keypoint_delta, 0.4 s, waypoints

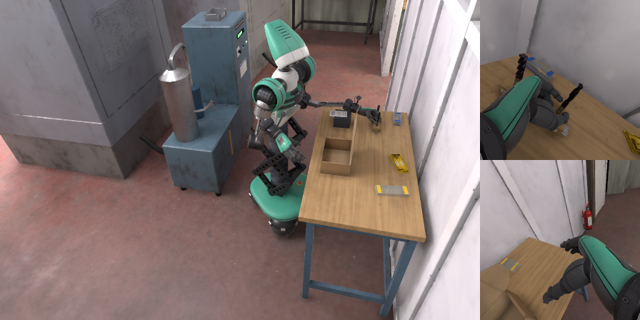R 220 1044 1331, 79 61 -2, 0 -3 -100, 96, tips 15 -12 123, 21 106 124, 4 106 125, -13 107 122, -28 104 102. L 798 1235 1825, 40 46 -79, -89 0 -45, 13, tips 15 -27 124, 15 -67 126, 6 -43 74, -10 -40 66, -21 -39 60. Base. Camera 1302, -6 63 78, 100 9 0

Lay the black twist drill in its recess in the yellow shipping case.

R500500500 L500500500508500504492500496t500494500i500508500m500500500r500500500l500500499
